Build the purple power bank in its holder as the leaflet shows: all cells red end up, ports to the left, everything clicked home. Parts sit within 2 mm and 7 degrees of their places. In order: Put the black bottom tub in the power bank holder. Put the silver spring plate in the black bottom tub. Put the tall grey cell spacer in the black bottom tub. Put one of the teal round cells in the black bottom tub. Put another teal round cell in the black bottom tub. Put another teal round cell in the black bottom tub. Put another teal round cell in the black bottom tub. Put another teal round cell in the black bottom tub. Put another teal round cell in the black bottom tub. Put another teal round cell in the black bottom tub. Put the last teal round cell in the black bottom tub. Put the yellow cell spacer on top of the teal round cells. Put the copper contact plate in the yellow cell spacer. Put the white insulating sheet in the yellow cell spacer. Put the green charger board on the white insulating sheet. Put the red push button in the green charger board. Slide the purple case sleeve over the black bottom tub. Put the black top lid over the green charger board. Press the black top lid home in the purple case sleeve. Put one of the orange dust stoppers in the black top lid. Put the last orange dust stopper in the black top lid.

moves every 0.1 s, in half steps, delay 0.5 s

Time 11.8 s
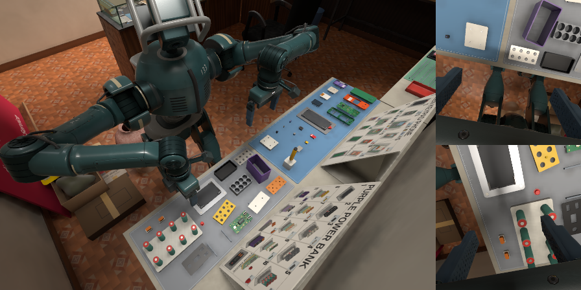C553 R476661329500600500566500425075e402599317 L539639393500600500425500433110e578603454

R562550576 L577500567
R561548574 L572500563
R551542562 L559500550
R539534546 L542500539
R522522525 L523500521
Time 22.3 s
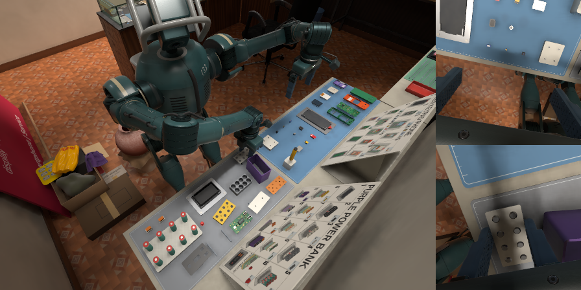C553 R527687385500600499567499425040e475603338 L574639424500600500425500433110e576617492

R430476421e409486444
R428486417e407494449
R428496417e405502453
R429506418e404510459
R431516419e406516465
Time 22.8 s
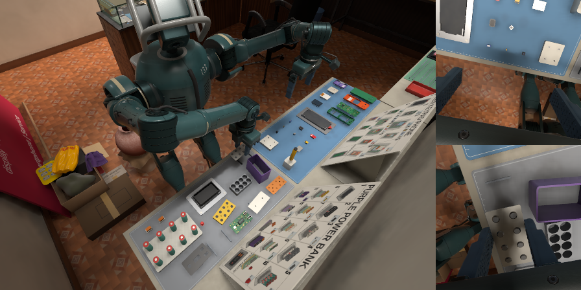C553 R518673374500600499567499425040e460594330 L574639424500600500425500433110e576617492

R433526424e412522471
R446540439e435526479
R464548458
R483544479
R494536493
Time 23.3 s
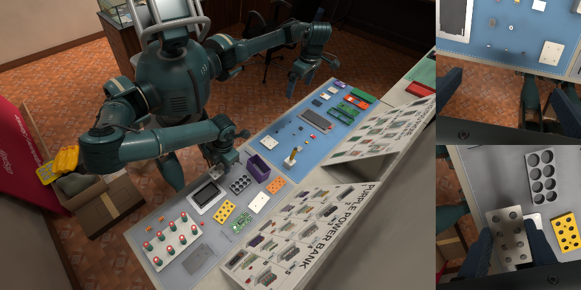C553 R498673351500600500567500425040e434596318 L574639424500600500425500433110e576617492

R500522500
R502512501
hold
R500500500
hold
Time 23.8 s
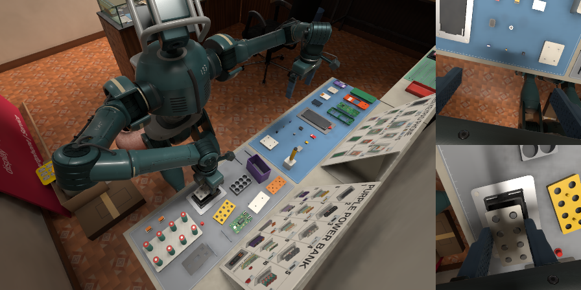C553 R489684341499600499567500426040e424602314 L574639424500600500425500433110e576617492

hold
R500504500
R501506498
R501508498
R500508500
hold
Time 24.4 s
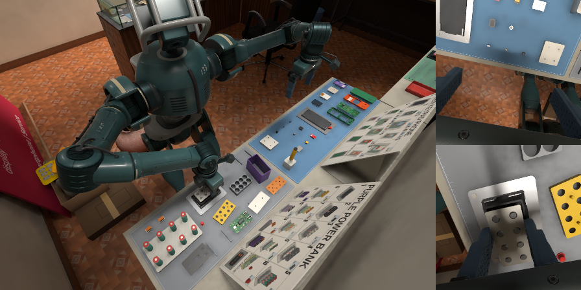C553 R490685341499600499567500425040e425603314 L574639424500600500425500433110e576617491

hold
hold
R500500500500502500514
R500500500500502500509
R500500500500500500500
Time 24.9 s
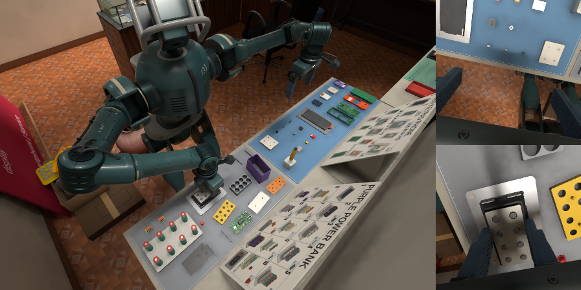C553 R490687341500600499567500425040e425604313 L574639424500600500425500433110e576617491

hold
hold
hold
R500488500
R502476501
R519478506
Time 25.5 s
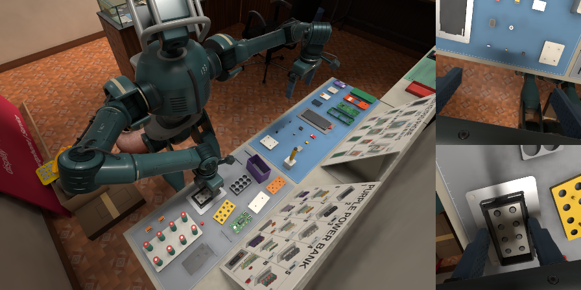C553 R490687341500600499566500425049e425604313 L574639424500600500425500433110e576617492

R541490512500500500504
R566500519
R588504524e589496520 L501500498
R595508527500498500500
R591510526
R570516520
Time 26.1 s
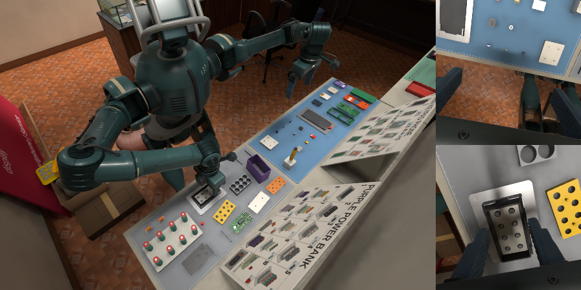C553 R494683342499600499566500425053e429602314 L574639424500600500425500433110e576617491

R547518512499500497504
R524514506
R508508501500500500500
R501504498500500500497
hold
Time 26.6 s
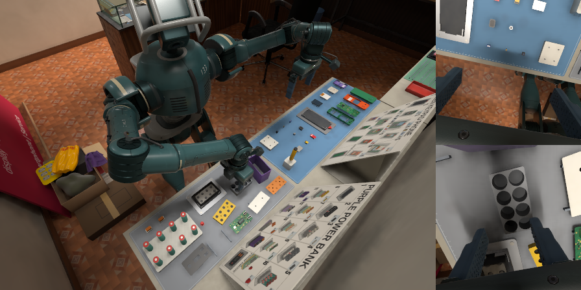C553 R517686349499600499567500426053e452604321 L574639424500600500425500433110e577617491

hold
hold
R500500500
hold
hold
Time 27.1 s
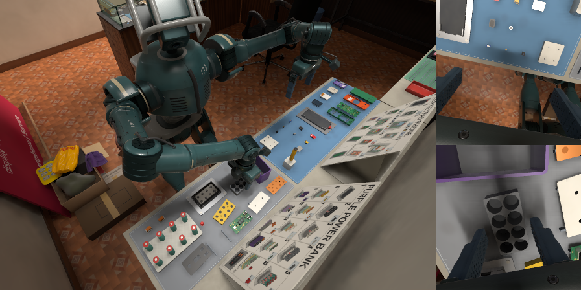C553 R520688350500600499567500426054e455606322 L574639424500600500425500433110e577617491

R500510500
R502518501
R502516501
R500510500
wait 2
R500500500500500500477
hold
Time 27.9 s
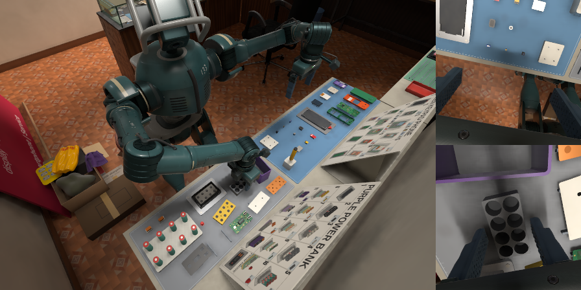C553 R520690350500600499567500426054e456608322 L574639424500600500425500433110e576617491

hold
hold
hold
hold
R500486500
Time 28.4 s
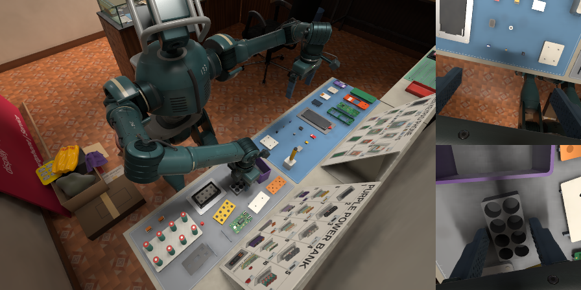C553 R520691350500600499567500426042e456608321 L574639424500600500425500433110e576617491

R496472498
R479458493
R457450487
R430452480
R408462470e403470476
R397476465
R400488468
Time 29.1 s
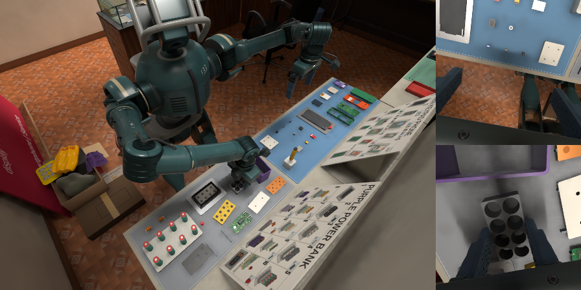C553 R519687350500600499567500426041e453605321 L574639424500600500425500433110e576617491

R421506476
R446516483
R471520491
R491518496
R500514500
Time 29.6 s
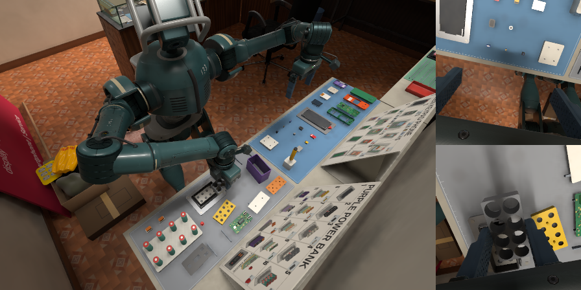C553 R497677342500600499567499426041e427600315 L574639424500600500425500433110e576617491

R502508501
R500504500
hold
hold
hold
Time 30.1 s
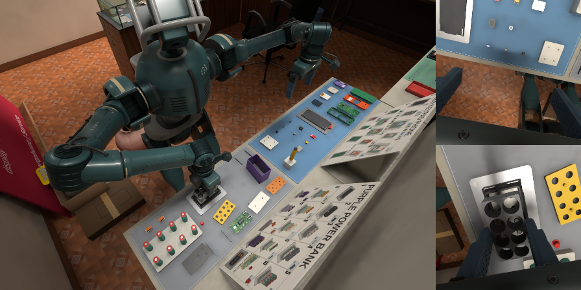C553 R487681339499600499567500426041e420602314 L574639424500600500425500433110e576617491

R501500498503502508500
R499502497505502513500
R500506500505500509500
R500510500
R502508501
R506504501
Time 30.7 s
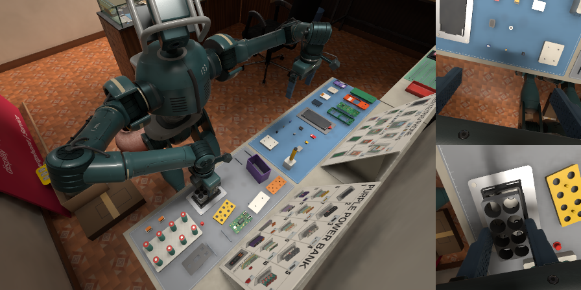C553 R487682339499600499567500426041e421603313 L574639424500600500425500433110e576617491

R504502500499500497500
R502502501498500495500
R500504500497500492500
R498506499497500492500e488494501
R497510501498500495500
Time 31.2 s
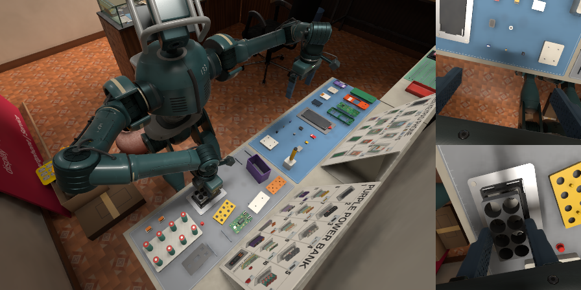C553 R488683339493600502566506425041e424604313 L574639424500600500425500433110e576617491

R497512501
R498514499
R500512500
R500506500
R500502500
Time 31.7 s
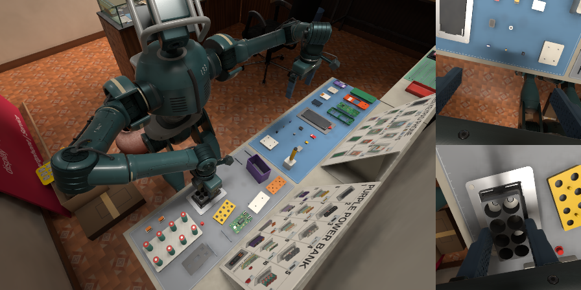C553 R488684339499600500567501425041e422603313 L574639424500600500425500433110e576617491

hold
hold
R500500500500500500514
R500500500500500500509
hold
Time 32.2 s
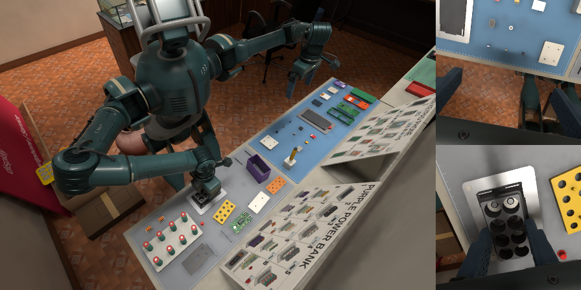C553 R487687339499600500567500425041e422604313 L574639424500600500425500433110e576617491

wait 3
R500480500
R498458499500500500503
R490452487
R478458470500500500483
R462468448
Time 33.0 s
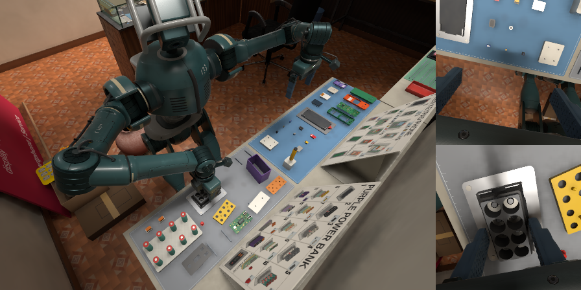C553 R487687339499600500567501425050e422604313 L574639424500600500425500433110e576617491

R449478433500500500483
R443490426e422516507
R447498428e431518508
R457504444e448516508
R469508462
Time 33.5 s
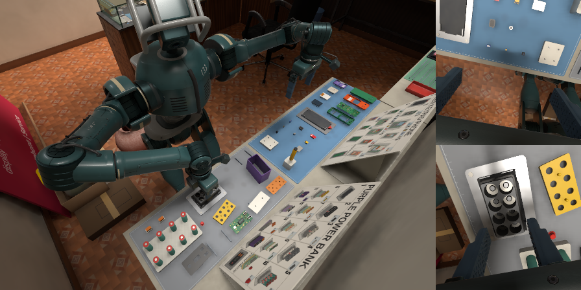C553 R483676333499600500567500425038e412602314 L574639424500600500425500433110e576617491

R487508481
R496508494
R501504498
hold
hold
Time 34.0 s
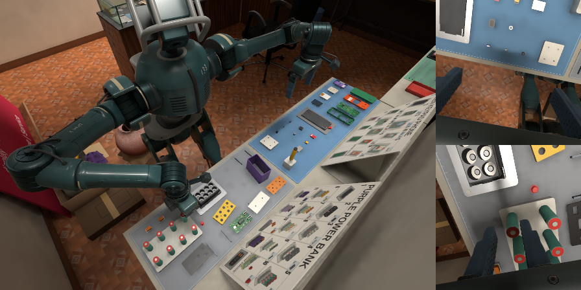C553 R470676316499600500567501425030e396607316 L574639424500600500425500433110e576616491

hold
R502510501
R502520501
R499520502
R500512500
R500506500
hold
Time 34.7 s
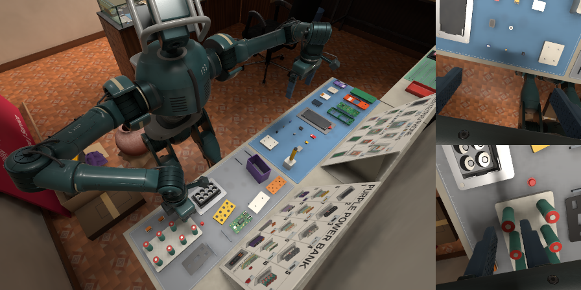C553 R470677315499600500566501425030e396607316 L574639424500600500425500433110e576616491

hold
R500500500500500500479
hold
hold
hold
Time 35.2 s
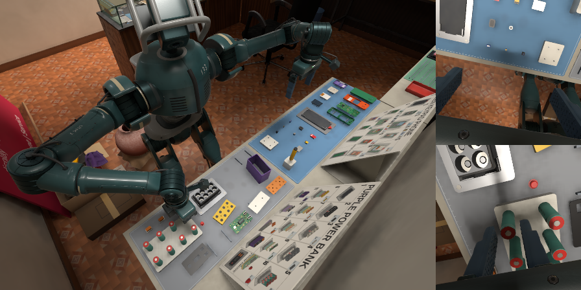C553 R470681316499600500567501425030e396608315 L574639424500600500425500433110e576616491

hold
hold
R500484500
R502468501
R508456512
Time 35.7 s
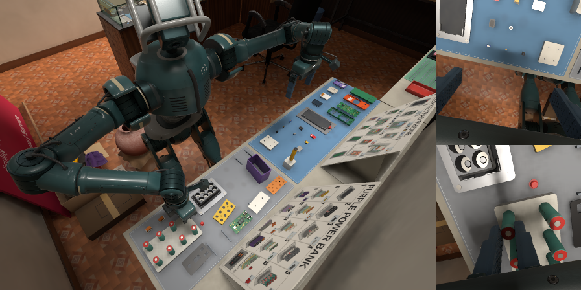C553 R470681316499600500567501425017e396608315 L574639424500600500425500433110e576616491

R517452525
R534458546e530466501
R546470564e553462500
R552482574e564466498
R555490577e572470500
R552500576e574474502
R549504568
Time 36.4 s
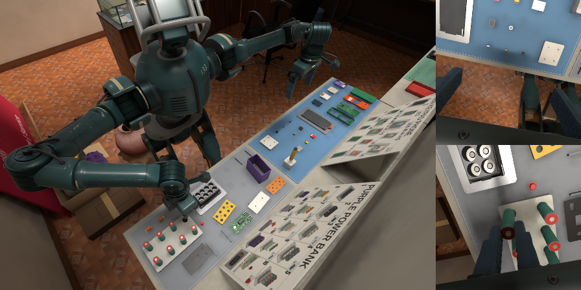C553 R472671319499600500566500425017e400603316 L574639424500600500425500433110e576616491

R538506552
R526508536
R512508518
R504506506
R500504500
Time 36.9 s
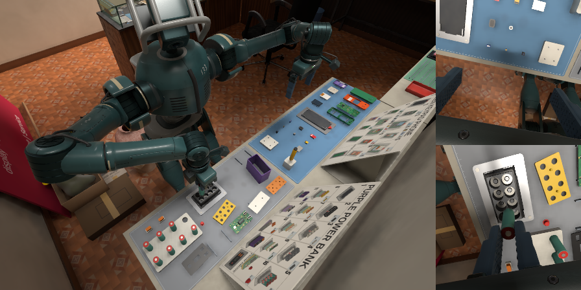C553 R488668341499600499567500425017e419595316 L574639424500600500425500433110e576616491

hold
hold
R500502500
R500504500
R500506500
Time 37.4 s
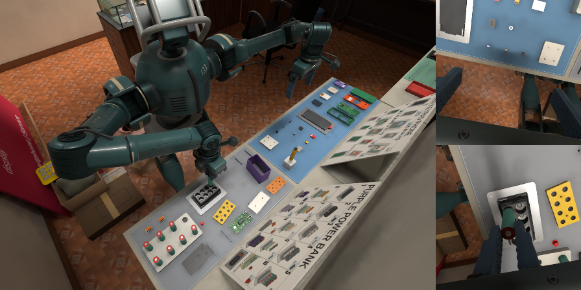C553 R491670346499600500566500425017e425595317 L574639424500600500425500433110e576616491

R500510500
R500516500
R500520500
R500524500
R500522500
R500514500
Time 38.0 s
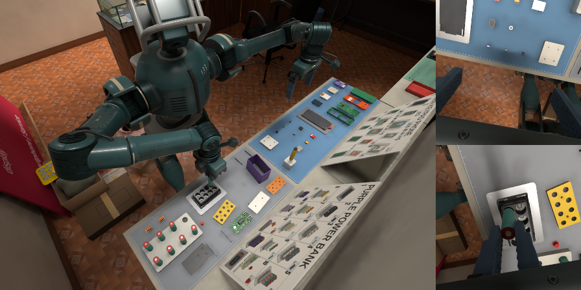C553 R491671346499600500567500425017e425596316 L574639424500600500425500433110e576616491

hold
hold
R500500500
hold
hold
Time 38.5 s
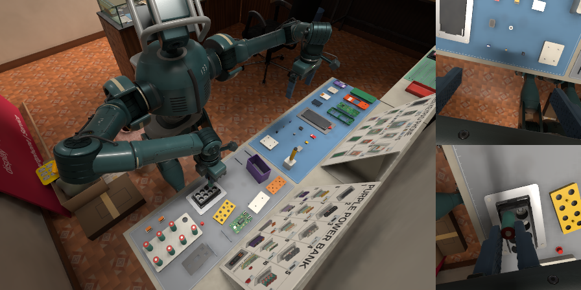C553 R491676346499600500567500425017e427598315 L574639424500600500425500433110e576616491

hold
R500500500500500500515
R500500500500500500507
hold
hold
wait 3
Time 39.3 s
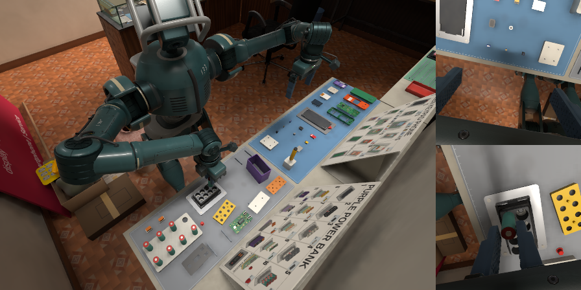C553 R491676346499600499567500425029e427598315 L574639424500600500425500433110e576616491

hold
hold
hold
R500490500
R499478497
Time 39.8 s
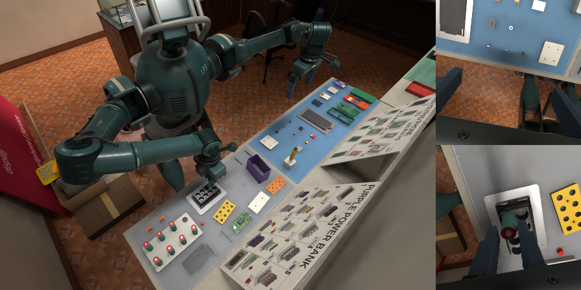C553 R491676346499600499567500425024e427598315 L574639424500600500425500433110e576616491

R490476487
R479482473500500500505
R464488453
R451496439
R442502428e419520499
R440506425e420522503
R440508425e422528507
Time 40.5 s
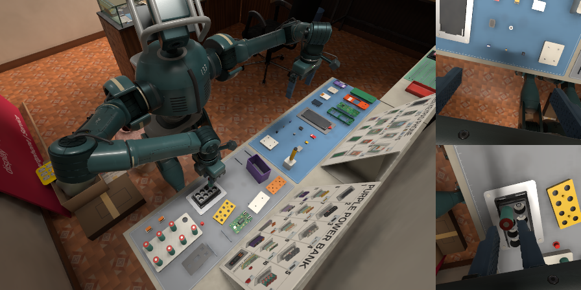C553 R488672342499600500567500425028e422597315 L574639424500600500425500433110e576616491

R440510425e428532509
R442512428500500500504e438530512
R449514433
R460514447
R472512465497500501497
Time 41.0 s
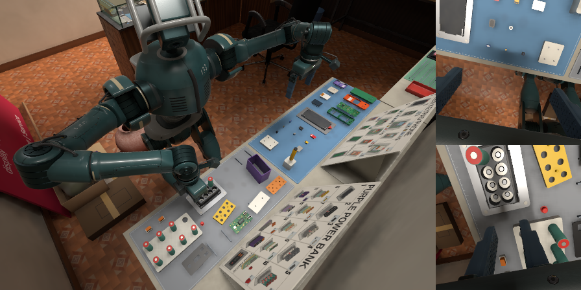C553 R474672324499600500567500425029e400604315 L574639424500600500425500433110e576617491

R486510483
R496506494
R501504498
hold
hold
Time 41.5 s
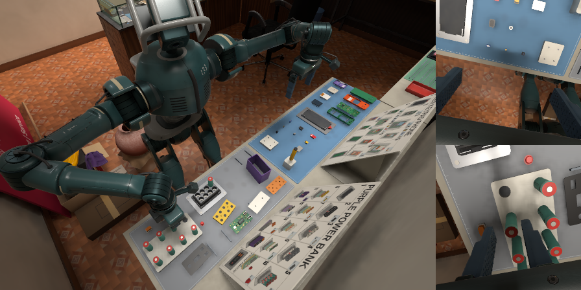C553 R461676308499600500567500425030e387611318 L574639424500600500425500433110e576617491

hold
R499510502
R499520502
R499520502502500501500
R500512500
R500506500
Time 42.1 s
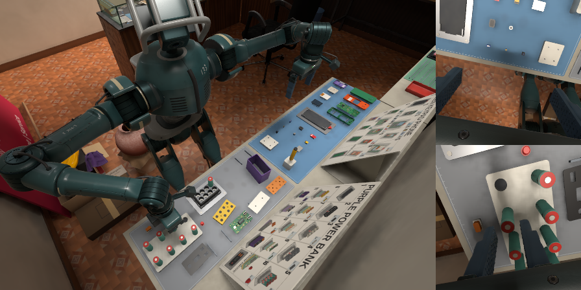C553 R461677308499600499567500425030e387611318 L574639424500600500425500433110e576617491

hold
hold
R500500500500500500479
hold
hold
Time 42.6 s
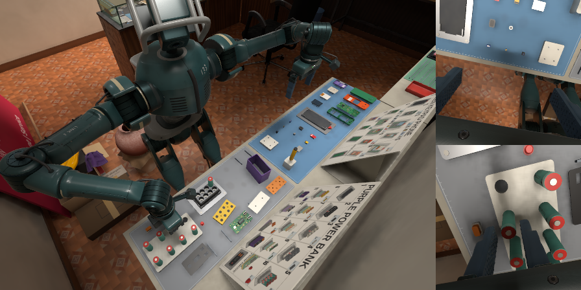C553 R461680308499600500567501425030e388612318 L574639424500600500425500433110e576617491

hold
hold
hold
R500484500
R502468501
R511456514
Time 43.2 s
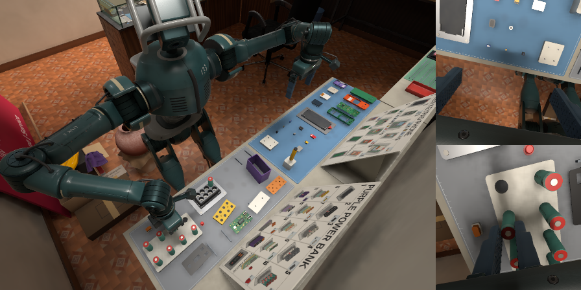C553 R461680308499600500567501425017e388612318 L574639424500600500425500433110e576617491

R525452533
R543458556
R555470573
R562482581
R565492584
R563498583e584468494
